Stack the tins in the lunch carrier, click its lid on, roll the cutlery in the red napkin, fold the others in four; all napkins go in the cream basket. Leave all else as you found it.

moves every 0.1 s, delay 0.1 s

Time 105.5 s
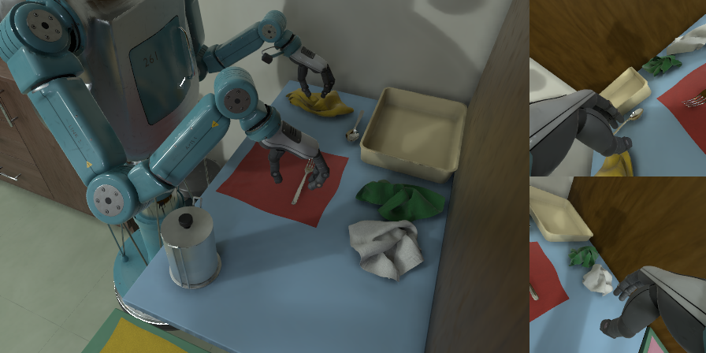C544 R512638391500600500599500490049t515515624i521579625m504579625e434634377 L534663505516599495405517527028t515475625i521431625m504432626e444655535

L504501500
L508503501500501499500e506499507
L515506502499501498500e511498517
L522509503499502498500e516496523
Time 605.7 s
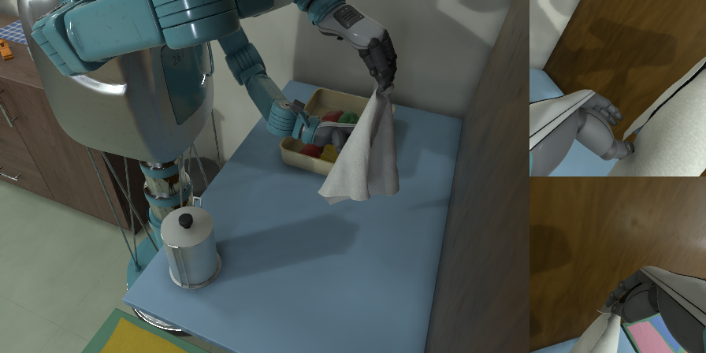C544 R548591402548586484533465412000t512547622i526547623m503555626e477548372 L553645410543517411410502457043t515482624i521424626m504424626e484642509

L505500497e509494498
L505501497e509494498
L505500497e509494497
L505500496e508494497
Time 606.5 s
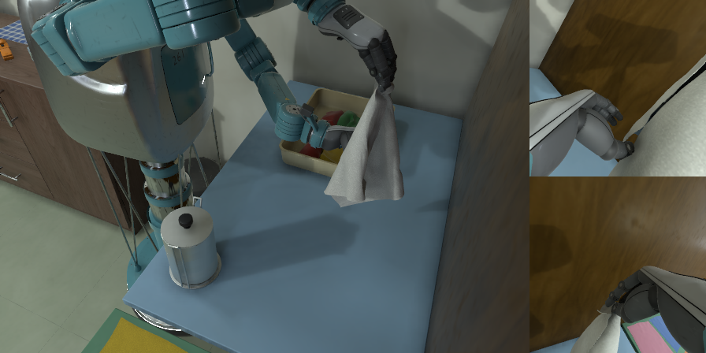C544 R548591402548586484533465412000t512547622i526547623m503555626e477548372 L557645407543517411410502457043t515482624i521424626m504424626e491637506

L504500497e507494497
L503500498e506495498
L502500499e504497499
hold
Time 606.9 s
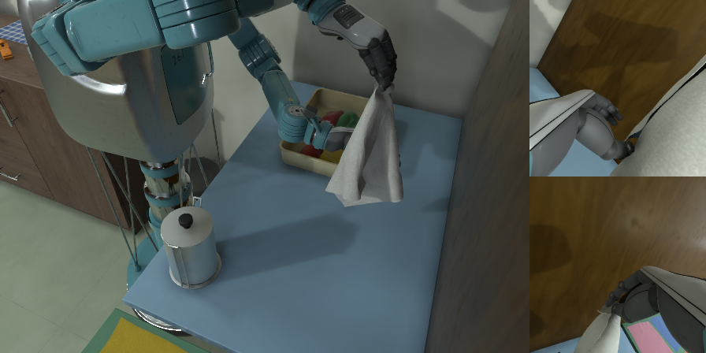C544 R548591402548586484533465412000t512547622i526547623m503555626e477548372 L559645406543517411410502457043t515482624i521424626m504424626e494635505

hold
hold
hold
hold
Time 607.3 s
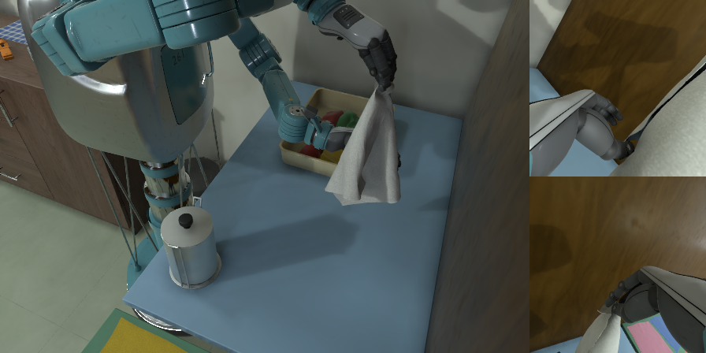C544 R548591402548586484533465412000t512547622i526547623m503555626e477548372 L559645406543517411410502457043t515482624i521424626m504424626e494635505

hold
hold
hold
hold
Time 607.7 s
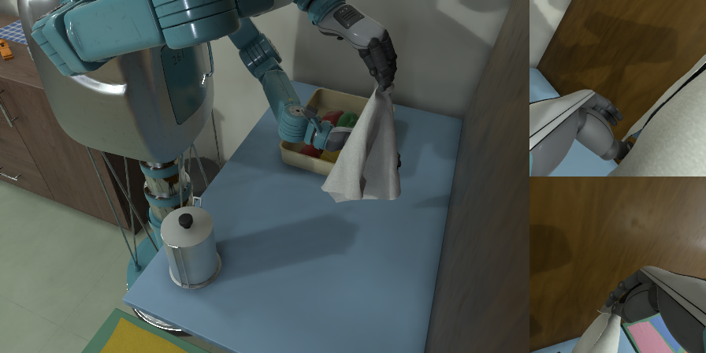C544 R548591402548586484533465412000t512547622i526547623m503555626e477548372 L559645406543517411410502457043t515482624i521424626m504424626e494635505

hold
hold
hold
hold
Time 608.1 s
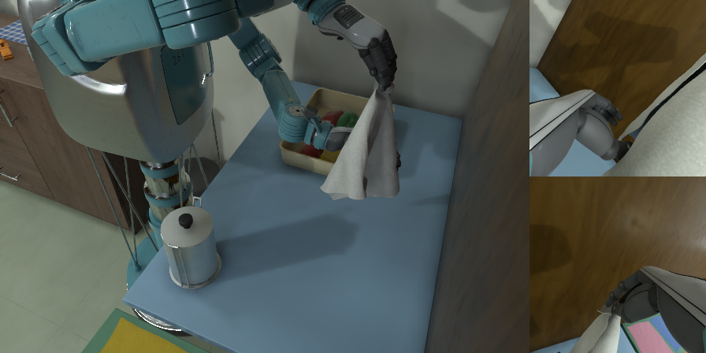C544 R548591402548586484533465412000t512547622i526547623m503555626e477548372 L559645406543517411410502457043t515482624i521424626m504424626e494635505

hold
hold
hold
hold
hold
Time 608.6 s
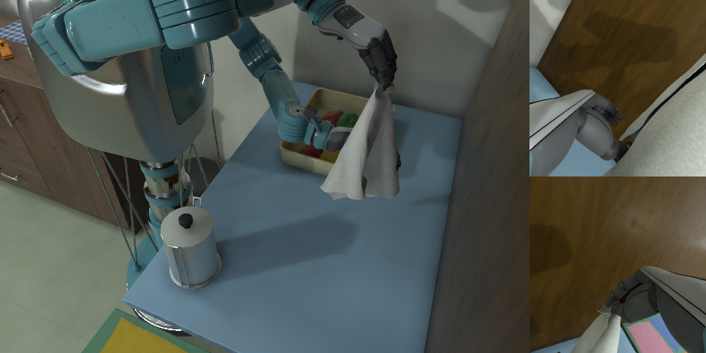C544 R548591402548586484533465412000t512547622i526547623m503555626e477548372 L559645406543517411410502457043t515482624i521424626m504424626e494635505

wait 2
L499500500t500498500i500502500m500501500
L499500499t500497500i500504500m500504500e503497500
L499501499t500495499i500503499m500502499e504497499
L499500499t501488498i500508499m501505499
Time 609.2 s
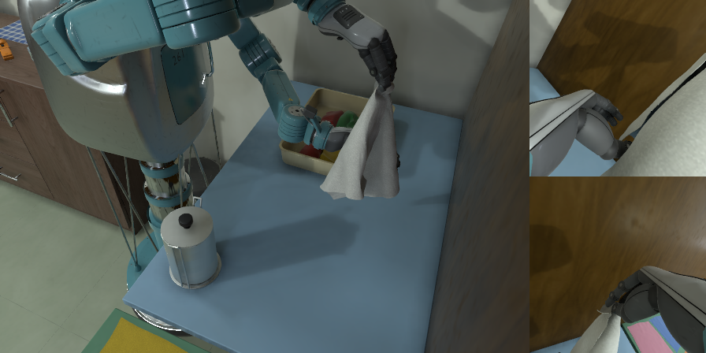C544 R548591402548586484532465412000t512547622i526547623m503555626e477548372 L559645406543517411410502457039t515480624i521427626m504426626e495634505

Lt500496500i500503500m500503500
L499500499t500496500i500504500m500503500
L499500499t500503501i500500501
L498500499t500498501i500504500m500505500e503497500
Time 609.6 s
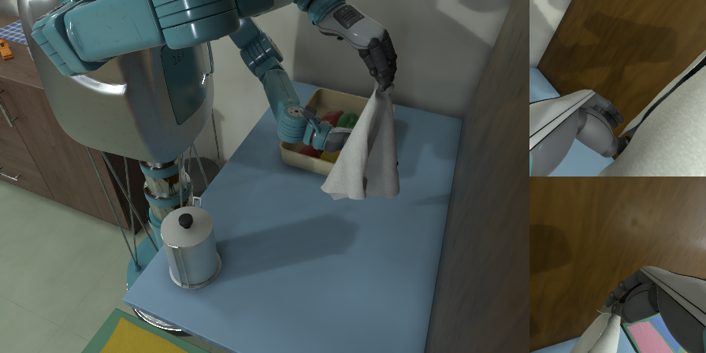C544 R548591403548586484533465412000t512547622i526547623m503555626e477548372 L558645406543517411410502457028t515474624i521432625m504430625e495634505

Lt500497500i500503500m500502500e504497500
L499500499t501488497i500508498m500504499
Lt500497500i500503500m500503500
L499500499t500497500i500502500m500502500
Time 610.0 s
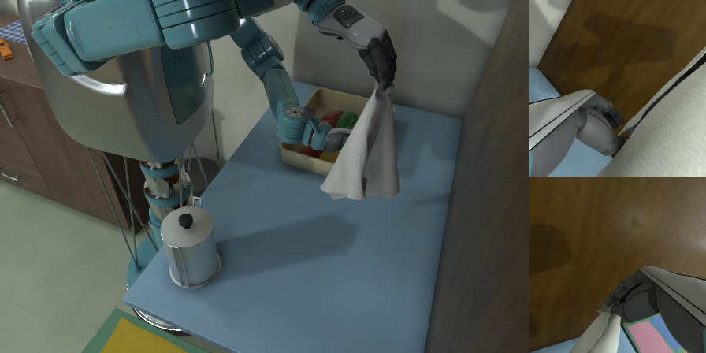C544 R548591402548586484533465412000t512547622i526547623m503555626e477548372 L558646405543517411410502457022t516471624i521435625m504433625e496633505

L499500499t500492498i499506498m500504499
L499500499t499499500i500503500m500503500e503497499
L499500499t499499501i500502501m500504501e504497500
L499500500m500503501
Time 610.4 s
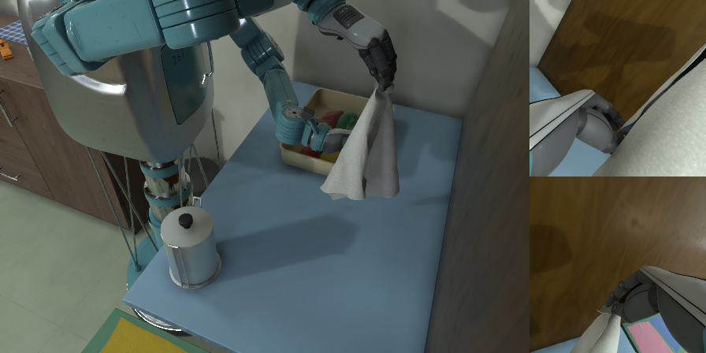C544 R548591402548586484533465412000t512547622i526547623m503555626e477548372 L557646405543517411410502457009t516464622i521441624m504437624e496633505

L498501499t500499501i500503500m500505500
Lt500496500i500505500m500506500
L499500499t500495500i500505500m500505500
L499500499i500505500m500505500e503497499
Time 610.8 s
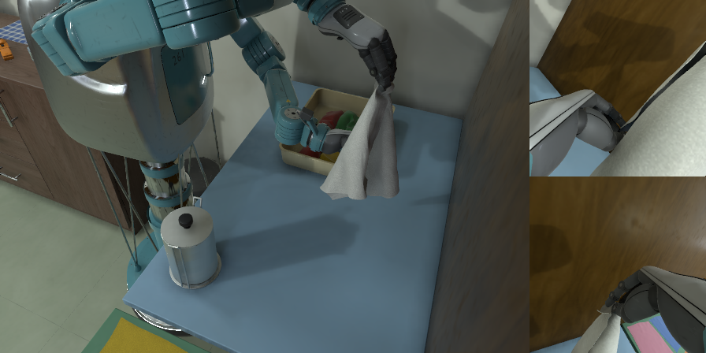C544 R548591402548586484533465412000t512547622i526547623m503555626e477548372 L557646405543517411410502457007t515465624i521443625m504442625e496633505

Lt500496500i500506500m500506500e504496499
Lt500496500i500506500
Lt500496500i500506499m500506500
Lt500494500m500505500
